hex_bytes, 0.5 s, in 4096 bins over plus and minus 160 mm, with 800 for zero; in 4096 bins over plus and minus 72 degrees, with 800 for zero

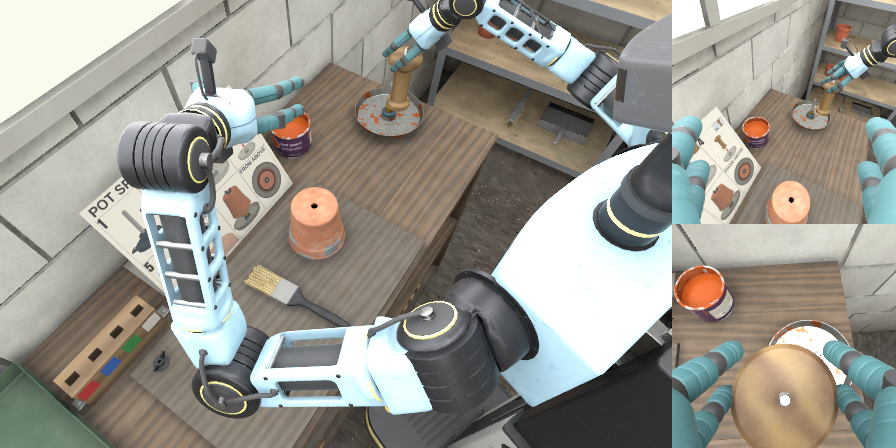R 148 649 881, -47 81 35, 60 1 80, 56, tips 19 -36 131, 19 35 131, -19 46 131, -19 -45 131. L -122 418 472, 20 43 88, 98 -9 -18, 112, tips 19 66 131, 19 -66 131, -19 -66 131, -19 66 131. Base. Camera 935, -1 85 53, 100 1 0

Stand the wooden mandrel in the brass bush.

9189B484E7A1804880805800800800800800800800800800800800800800800800800800800000800800800800800800800800800800800800800800800
